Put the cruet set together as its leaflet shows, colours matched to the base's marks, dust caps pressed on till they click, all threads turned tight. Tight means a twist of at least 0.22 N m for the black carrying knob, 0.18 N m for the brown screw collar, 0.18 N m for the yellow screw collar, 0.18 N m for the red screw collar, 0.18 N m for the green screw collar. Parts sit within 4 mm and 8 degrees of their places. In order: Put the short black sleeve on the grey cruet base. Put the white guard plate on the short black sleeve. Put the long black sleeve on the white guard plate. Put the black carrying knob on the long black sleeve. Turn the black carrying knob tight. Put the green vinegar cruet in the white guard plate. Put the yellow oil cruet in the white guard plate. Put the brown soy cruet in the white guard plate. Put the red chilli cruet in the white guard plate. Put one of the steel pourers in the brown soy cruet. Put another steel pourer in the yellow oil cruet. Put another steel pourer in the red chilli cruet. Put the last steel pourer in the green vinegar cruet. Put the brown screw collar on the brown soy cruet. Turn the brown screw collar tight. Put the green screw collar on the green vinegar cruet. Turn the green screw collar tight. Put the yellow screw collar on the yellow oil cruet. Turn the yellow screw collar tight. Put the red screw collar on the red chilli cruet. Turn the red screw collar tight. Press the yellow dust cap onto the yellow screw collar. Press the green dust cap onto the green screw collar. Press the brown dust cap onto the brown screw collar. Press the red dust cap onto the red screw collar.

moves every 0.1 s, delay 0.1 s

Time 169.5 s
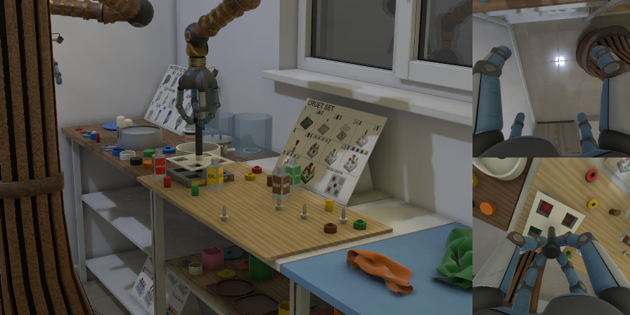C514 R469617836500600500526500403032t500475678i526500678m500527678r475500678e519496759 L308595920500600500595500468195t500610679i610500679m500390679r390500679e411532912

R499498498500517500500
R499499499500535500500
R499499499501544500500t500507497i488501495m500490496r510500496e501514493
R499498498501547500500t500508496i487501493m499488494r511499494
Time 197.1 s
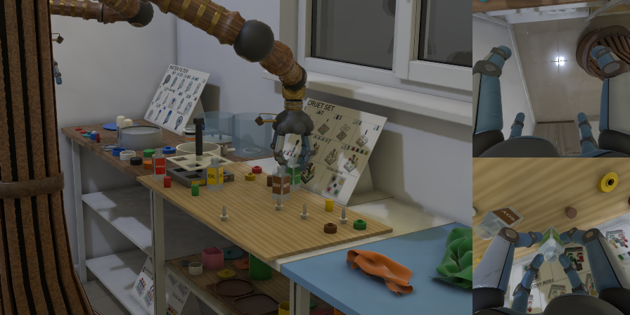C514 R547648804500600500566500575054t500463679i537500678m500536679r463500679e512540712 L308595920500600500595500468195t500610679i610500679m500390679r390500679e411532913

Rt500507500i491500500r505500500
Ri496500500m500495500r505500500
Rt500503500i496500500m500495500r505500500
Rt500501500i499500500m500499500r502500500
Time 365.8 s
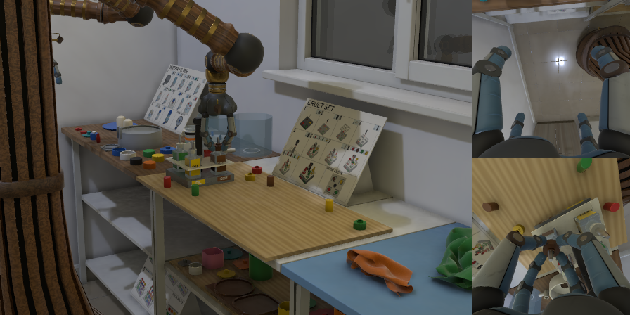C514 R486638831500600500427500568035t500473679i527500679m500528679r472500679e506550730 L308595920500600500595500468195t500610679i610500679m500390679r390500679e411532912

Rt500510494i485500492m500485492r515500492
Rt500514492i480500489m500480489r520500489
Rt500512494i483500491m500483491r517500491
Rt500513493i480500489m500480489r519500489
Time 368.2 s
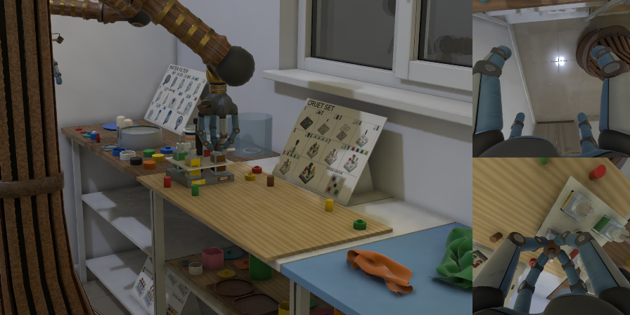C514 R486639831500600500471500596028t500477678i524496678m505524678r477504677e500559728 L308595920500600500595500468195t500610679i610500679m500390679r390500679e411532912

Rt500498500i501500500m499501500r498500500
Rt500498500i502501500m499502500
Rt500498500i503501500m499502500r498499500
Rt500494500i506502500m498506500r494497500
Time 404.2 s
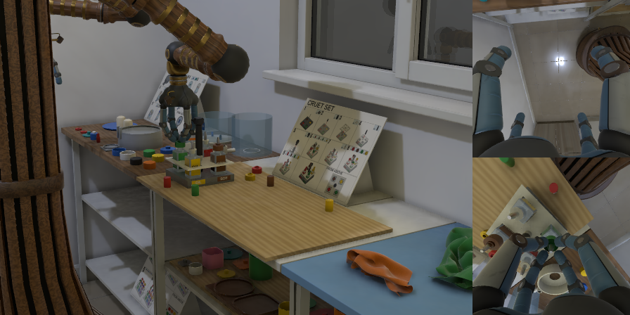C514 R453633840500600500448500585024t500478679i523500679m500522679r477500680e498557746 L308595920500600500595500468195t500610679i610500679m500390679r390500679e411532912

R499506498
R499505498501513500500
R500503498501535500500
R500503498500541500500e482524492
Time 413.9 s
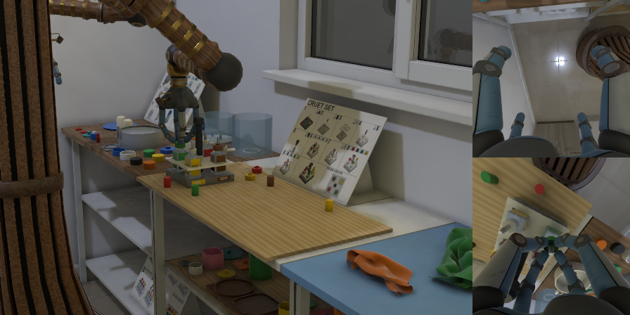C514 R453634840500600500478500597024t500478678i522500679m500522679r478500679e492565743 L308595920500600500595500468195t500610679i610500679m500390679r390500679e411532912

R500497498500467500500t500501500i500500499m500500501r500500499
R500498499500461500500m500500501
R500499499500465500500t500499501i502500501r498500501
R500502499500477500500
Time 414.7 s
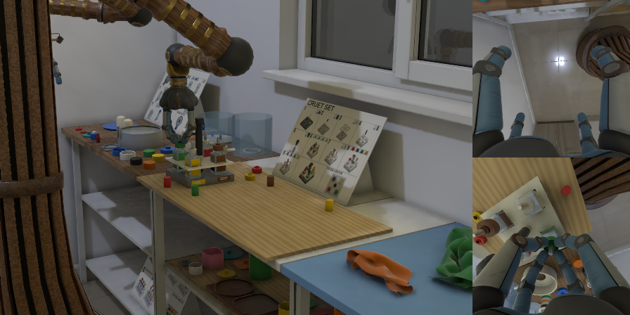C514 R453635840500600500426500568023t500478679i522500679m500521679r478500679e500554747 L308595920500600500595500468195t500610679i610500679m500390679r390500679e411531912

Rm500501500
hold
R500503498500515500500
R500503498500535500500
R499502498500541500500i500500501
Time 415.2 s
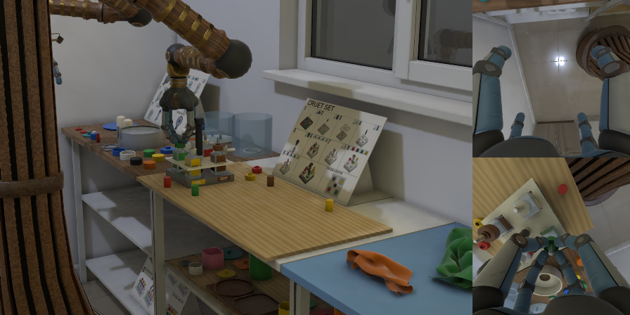C514 R453635840500600500438500579024t500478679i522500679m501522679r478501679e499556747 L308595920500600500595500468195t500610679i610500679m500390679r390500679e411532912

R499502498500537500500
R499500498500524500500m499500500r501499500e489513496
R499496498
R499495499500488499500i500501500r501499500
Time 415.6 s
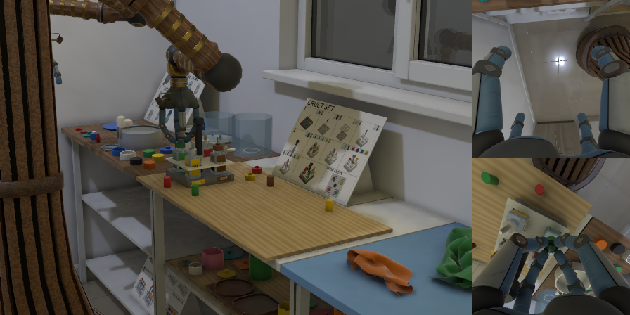C514 R453634840500600500478500598024t500478679i522500679m500522679r478500679e492565743 L308595920500600500595500468195t500610679i610500679m500390679r390500679e411532912

R500497499501467499500
R500499499500460500500i500500499
R500499498500465501500e517476510
R500501499500478500500
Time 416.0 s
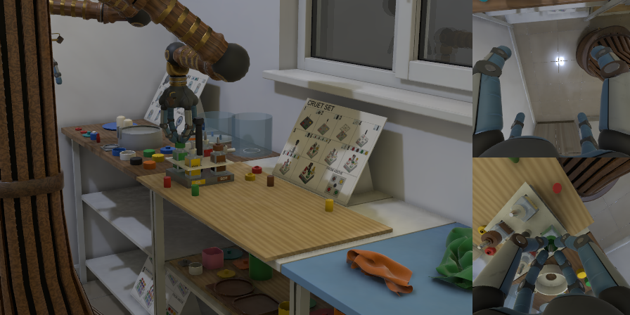C514 R453634840500600500437500577024t500478679i522500679m500522679r479500679e497558746 L308595920500600500595500468195t500610679i610500679m500390679r390500679e411532912

R500505499500492500500
R499506498500513501500
R499503498501534500500r499500500
R499503498500541500500i500500501r499500500
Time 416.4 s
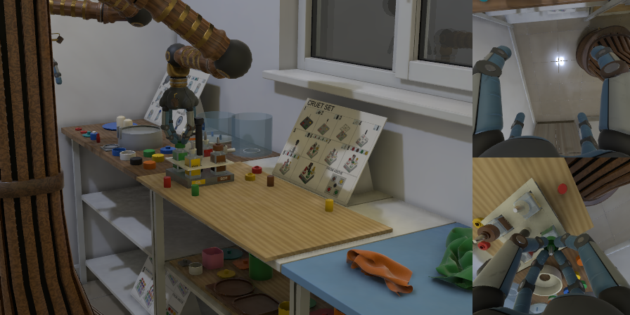C514 R453635840500600500433500574024t500478679i522500678m500522679r479500679e499556747 L308595920500600500595500468195t500610679i610500679m500390679r390500679e411532912

R500503498500537500500
R499500498500524500500i500501501
R499496498
R499496499500488500500e509489505
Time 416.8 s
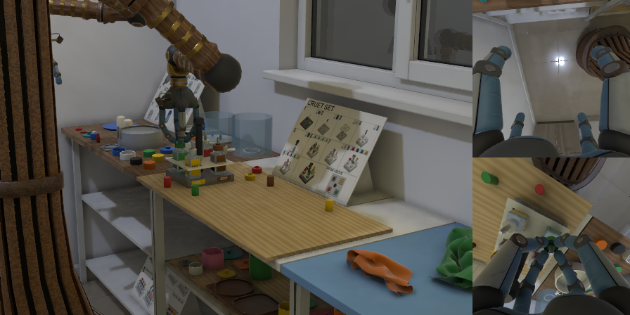C514 R453634840500600500478500598024t500478679i522500679m500522679r478500679e492565743 L308595920500600500595500468195t500610679i610500679m500390679r390500679e411532912

R500497499500467500500e519476510
R500498498500460500500
R500499498500465500500
R500502499500478500500
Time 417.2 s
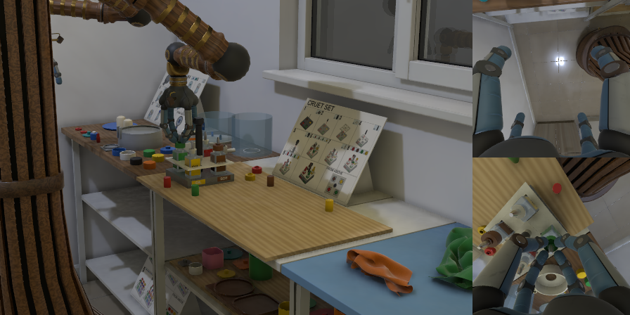C514 R453634840500600500437500577024t500478679i522500679m500522679r478500679e498558746 L308595920500600500595500468195t500610679i610500679m500390679r390500679e411532912

R500505499
R499505498501513500500
R499503498501534500500i500499500e486520492
R500503499500541500500
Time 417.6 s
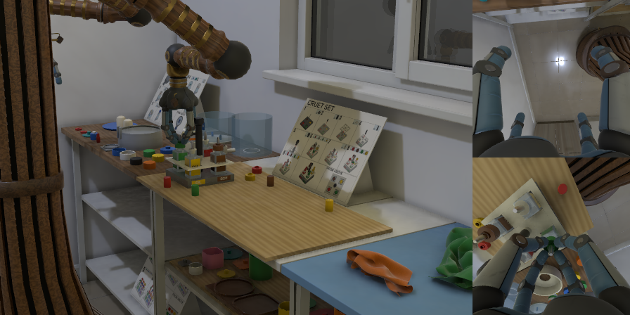C514 R453635840500600500433500574024t500478679i521500679m500522679r478500679e498557746 L308595920500600500595500468195t500610679i610500679m500390679r390500679e411531912

R500503499500537500500i501500500m501500500
R499500498500524500500
R499496498r500499501
R499495498500488500500
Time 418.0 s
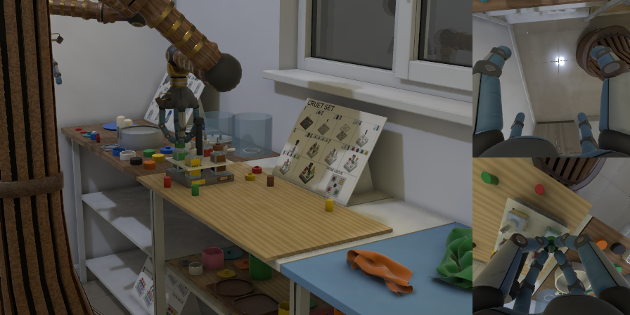C514 R453635840500600500477500597024t500478679i522500679m500522679r478500679e492565743 L308595920500600500595500468195t500610679i610500679m500390679r390500679e411532912

R500497499501467500500e518478509
R500499499500460500500
R500499498500465500500
R500501499500478500500
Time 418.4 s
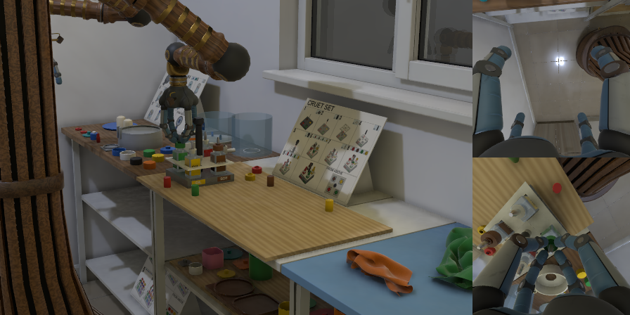C514 R453634840500600500442500581024t500478679i522500679m501522679r478499679e498558746 L308595920500600500595500468195t500610679i610500679m500390679r390500679e411532912

R500505499
R499505498500513500500
R499503498501534500500m499500500r500501499e486520492
R500503498501541500500
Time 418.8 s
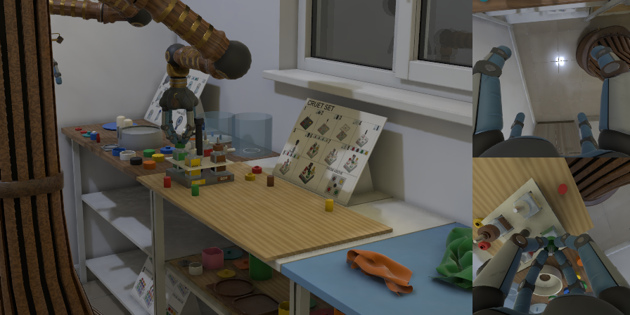C514 R453635840500600500438500579024t500478679i522500678m501522679r478500679e498557747 L308595920500600500595500468195t500610679i610500679m500390679r390500679e411532912

R500503498500537500500
R499500499500524500500
R499496499
R499495498500488500500i500501501
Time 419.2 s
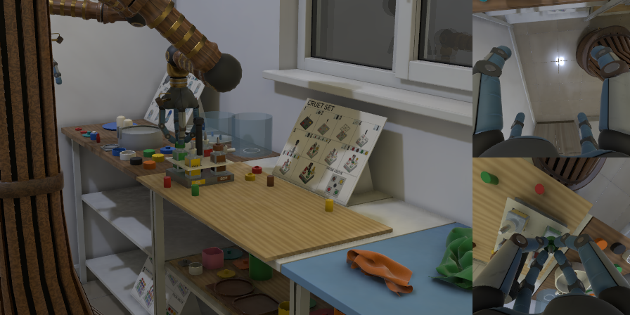C514 R453634840500600500478500598024t500478679i522500679m500522679r478500679e492565743 L308595920500600500595500468195t500610679i610500679m500390679r390500679e411532912

R500497498500467500500
R500498499500460500500e520473511
R500499499500465500500
R500502499500478500500i500499499
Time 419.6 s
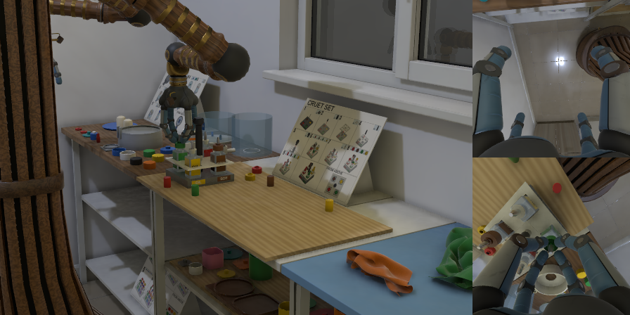C514 R453634840500600500442500581024t500478679i522501679m500522679r478500679e497558746 L308595920500600500595500468195t500610679i610500679m500390679r390500679e411532912

R499506498
R499505498500513500500
R500503498501534500500
R500502498501541500500i500500501r501499501e482524491
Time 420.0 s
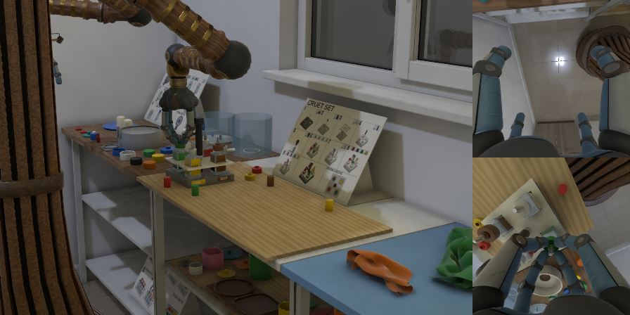C514 R453635840500600500438500579024t500478679i522500678m500522679r478501678e498557747 L308595920500600500595500468195t500610679i610500679m500390679r390500679e411532912

R500502498500537500500
R499500499500524500500
R499496499r500498500
R499496498500488500500
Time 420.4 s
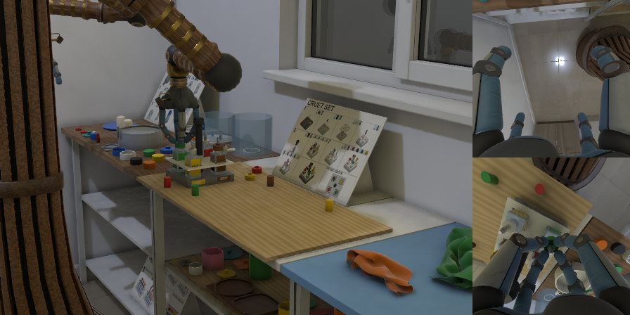C514 R453635840500600500477500597025t500478679i522499679m500522679r478501679e492565743 L308595920500600500595500468195t500610679i610500679m500390679r390500679e411532912

R500497498500467500500i500501500
R500498499500461500500e521473511
R500499499500465500500r500501500
R500502499500477500500
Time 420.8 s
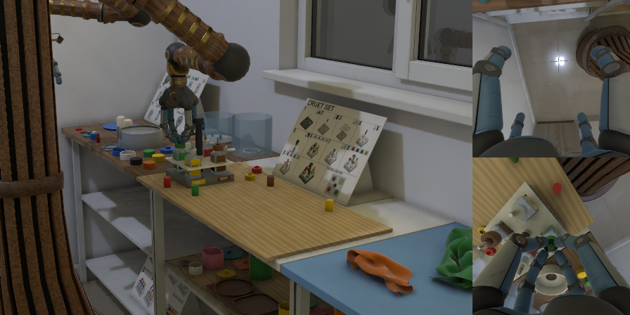C514 R453634840500600500437500578025t500478679i522500679m500522679r478499679e497558746 L308595920500600500595500468195t500610679i610500679m500390679r390500679e411532912

R499505498
R499505498500513500500
R500503498500534500500
R500503498501541500500r500499500
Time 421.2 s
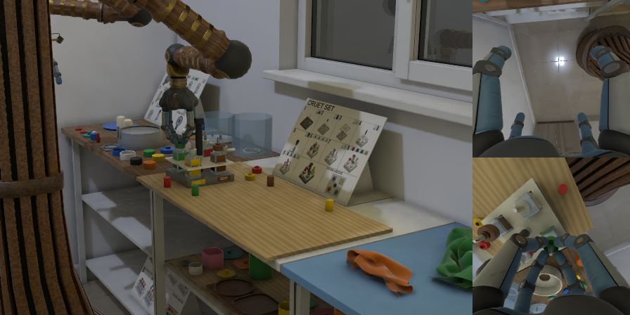C514 R453635840500600500438501578024t500478679i521499679m500522679r478502679e499556747 L308595920500600500595500468195t500610679i610500679m500390679r390500679e411532912

R500503498501537500500e482522492
R500500498500525500500r500496500
R499496499r500495500
R499496499500503500500t500501499i501502500
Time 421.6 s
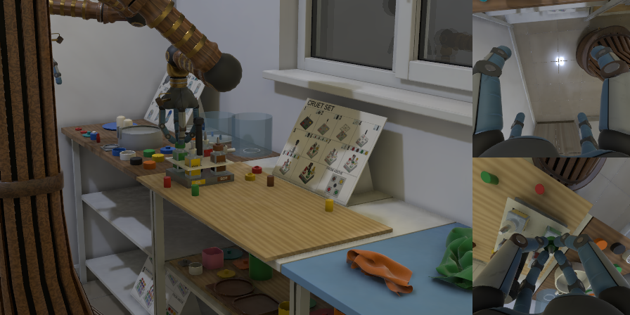C514 R453634840500600500478500598025t500478679i522500679m500522679r478501679e492565743 L308595920500600500595500468195t500610679i610500679m500390679r390500679e411532912

Ri500501500r500499500
Ri500499500r500501500
Ri500499500
R500499498t500498501i501499500m500501500r499501500
R500499499500485500500t500492501i507500500m500507500r493501500
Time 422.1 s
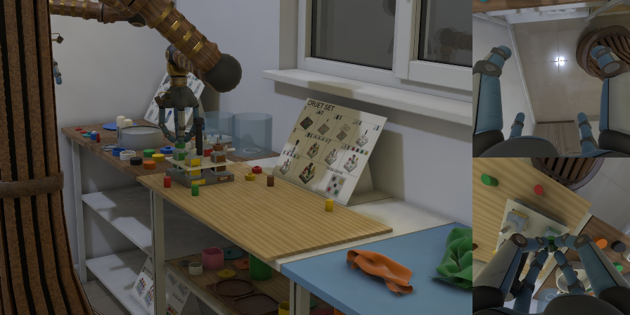C514 R453634840500600500479500598024t500479678i522500679m500522679r478499679e492565743 L308595920500600500595500468195t500610679i610500679m500390679r390500679e411532912

R500499499500466500500t500490501i510500500m500510501r490500500
R500499499500460500500t500492500m500509500
R500499499500464500500i505500500m500505500r495500500e517476510
R500499498500477500500
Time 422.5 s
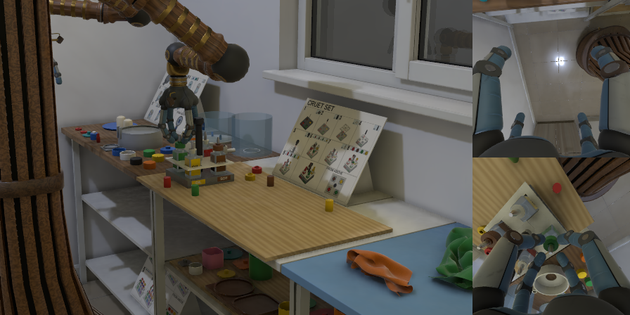C514 R453634840500600500442500581041t500470679i530500679m500530679r470500679e497559746 L308595920500600500595500468195t500610679i610500679m500390679r390500679e411532912

hold
R499502498
R500505499
R500508499
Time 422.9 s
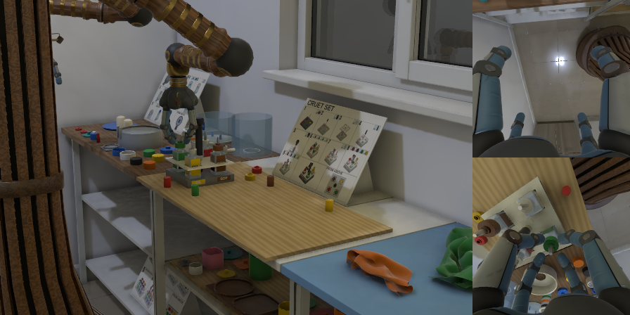C514 R453635840500600500427500568044t500469679i532500679m500532679r468500679e500555747 L308595920500600500595500468195t500610679i610500679m500390679r390500679e411532912

R499508499
R499506499
R499504499
R500502498
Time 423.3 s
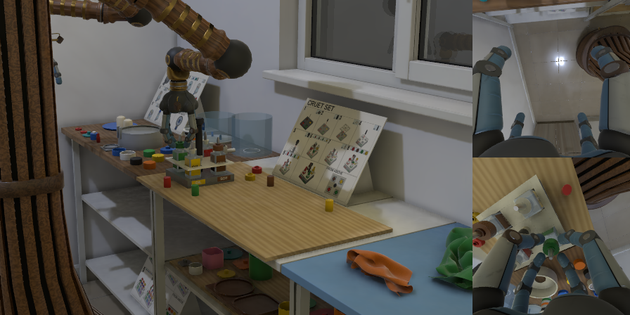C514 R453638840500600500427500568044t500469679i532500679m500532679r468500679e499556747 L308595920500600500595500468195t500610679i610500679m500390679r390500679e411532912

hold
hold
Rt500501500i499500500m500499500r501500500
Rt500505500i495500500m500496500r505500500
hold
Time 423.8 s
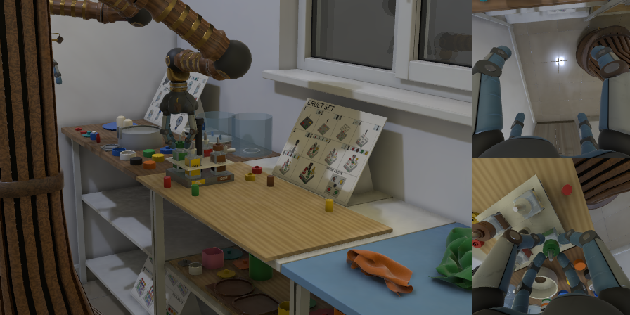C514 R453638840500600500427500568043t500469679i531500679m500531679r469500679e499556747 L308595920500600500595500468195t500610679i610500679m500390679r390500679e411532912

Rt500505500i495500500m500495500r505500500
Rt500504500i495500500m500495500r505500500
Rt500501500i499500500m500499500r501500500
Rt500506497i491500496m500492496r509500496
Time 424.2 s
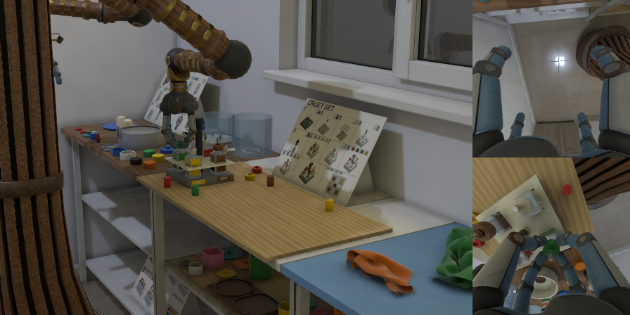C514 R453638840500600500427500568032t500475679i526500679m500526679r474500679e499556747 L308595920500600500595500468195t500610679i610500679m500390679r390500679e411532912

R499500499t500512493i482500490m500483491r518500490
Rt500515492i479500488m500479489r522500488
Rt500515491i478500487m500479488r522500487
Rt500516492i477500487m500478488r523500487
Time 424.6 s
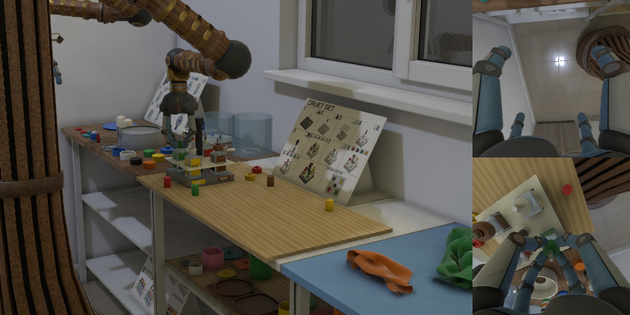C514 R453638840500600500427500568028t500476678i524500678m500524678r476500678e498556747 L308595920500600500595500468195t500610679i610500679m500390679r390500679e411532912

Rm500478487r523500486
Rt500515492
hold
hold
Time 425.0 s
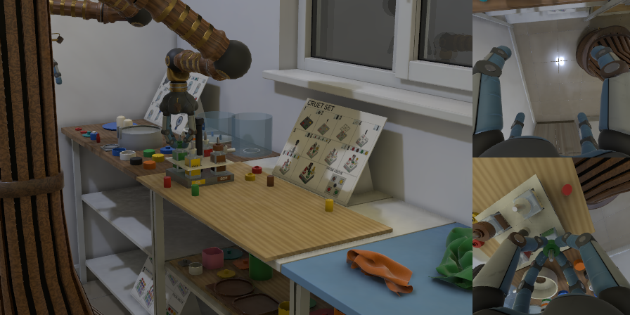C514 R453638840500600500427500568028t500477678i524500678m500524677r476500678e498556747 L308595920500600500595500468195t500610679i610500679m500390679r390500679e411532912

R500499498500505500500
R500499498500512500500
R499499499501517500500
R499499499501518500500
